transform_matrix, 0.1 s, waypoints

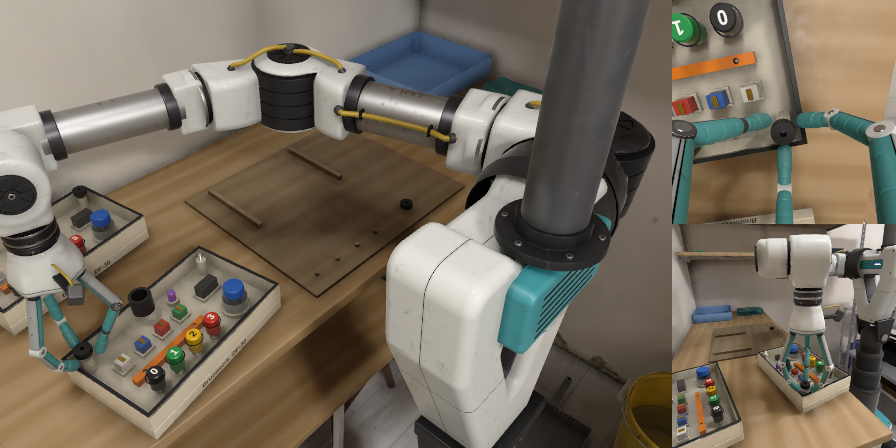R 471 265 68, 0 0 -100, 48 88 0, 29, tips 0 -21 200, 18 10 199, -18 11 199. Base. Camera -127 376 711, 54 -55 -64, -71 -70 0
matrix: -0.879 0.477 0.002 0.471 0.477 0.879 0.004 0.265 0.000 0.004 -1.000 0.068; gripper: 0.029; thumb: 0.000 -0.021 0.200; index: 0.018 0.010 0.199; middle: -0.018 0.011 0.199
base: 0.000 0.000 0.000

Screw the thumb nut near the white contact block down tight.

matrix: -0.878 0.478 0.002 0.471 0.478 0.878 0.003 0.265 0.000 0.003 -1.000 0.068; gripper: 0.023; thumb: 0.000 -0.015 0.200; index: 0.014 0.008 0.199; middle: -0.014 0.008 0.199
